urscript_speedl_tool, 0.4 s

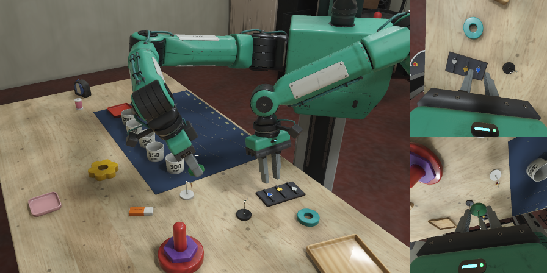R -30 535 776, 41 90 13, -30 0 95, 38. L 169 607 832, 12 97 -20, -87 0 -50, 27. Base. Camera 680, 0 50 86, 100 1 0

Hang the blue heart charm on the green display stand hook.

speedl(in_tool([0.000, 0.000, 0.000, 0.00, 0.00, 0.00]), a=5) # right
rq_move(188) # right
speedl(in_tool([-0.016, 0.003, 0.079, 0.02, 0.00, -0.06]), a=5) # left
rq_move(193) # left
set_base([0.000, 0.000, 0.000])
